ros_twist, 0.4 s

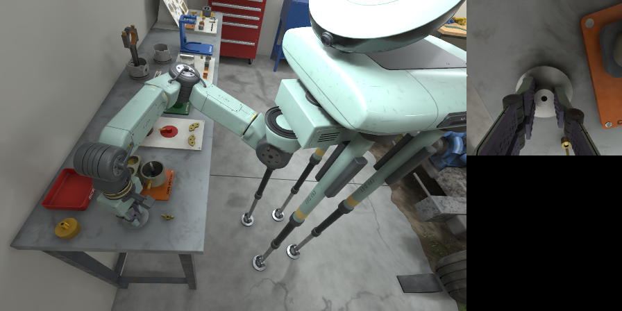R 675 91 909, 0 0 -100, -54 -84 0, 21. Base. Camera 529 386 1500, -24 -60 -77, -96 25 11

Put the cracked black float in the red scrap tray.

twist: {linear: {x: 0.000, y: 0.000, z: 0.000}, angular: {x: 0.00, y: 0.00, z: 0.00}}
gripper: {position: 0.036}
cmd_vel: {linear: {x: 0.000, y: 0.000}, angular: {z: 0.000}}
